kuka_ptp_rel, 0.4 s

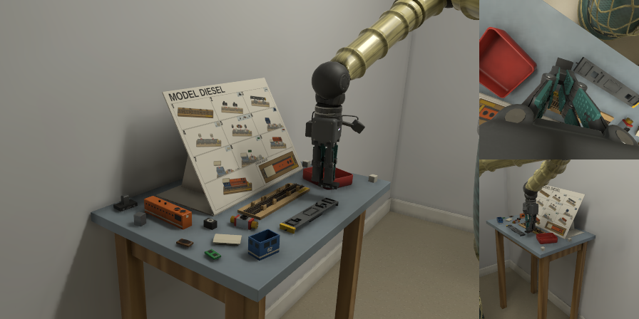R joints 132 66 25 137 -97 -62 63, 480 -335 62, -1 0 -100, 1 100 0, 11. Torso joints 672. Camera 268 616 395, 40 -86 -30, -90 -43 1

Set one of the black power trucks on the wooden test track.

PTP_REL {A1 -1.22, A2 -4.11, A3 2.21, A4 -2.39, A5 3.05, A6 1.42, A7 -26.12}
GRIP(6.6)
